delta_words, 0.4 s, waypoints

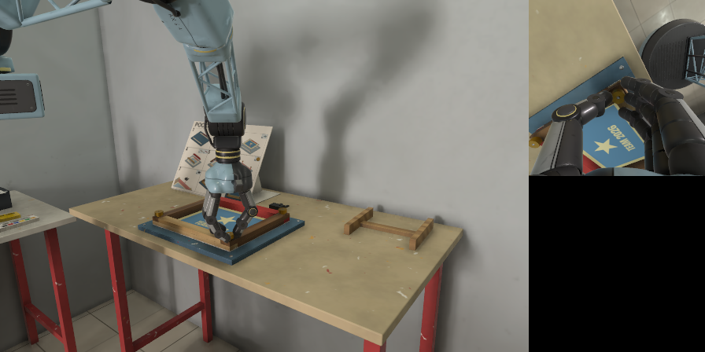R -96 366 901, -2 100 -1, -96 -2 -28, 19, tips 0 -19 175, 30 14 176, 0 23 179, -30 14 176. Camera 433, -1 25 97, 100 2 0

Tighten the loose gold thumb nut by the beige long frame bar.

R left 1 down 1 near 2 cw 41 close 15t500504499i500501501m500492498r500502501
